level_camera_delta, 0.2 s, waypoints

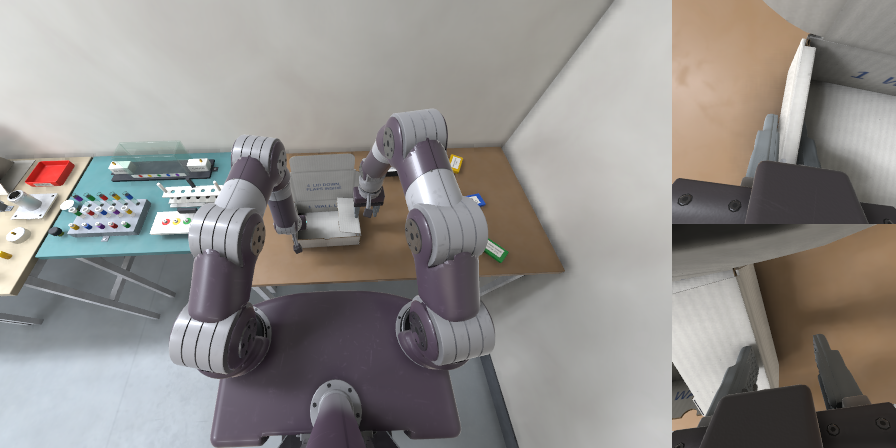R 105 750 474, 1 100 -1, 100 -1 7, 55. L -152 825 471, -4 87 49, 100 0 8, 14. Base. Camera 850, 0 87 49, 100 0 0

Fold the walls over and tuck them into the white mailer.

R480507500500500501509 L500507500502500500496 B500500500
